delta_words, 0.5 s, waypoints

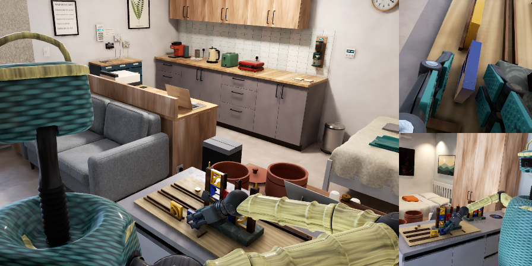R 18 765 1093, -56 64 52, 68 0 73, 40. Base. Camera 821, 1 36 93, 100 -4 0

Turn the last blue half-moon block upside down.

R left 1 up 2 away 4 close 40 B501500500
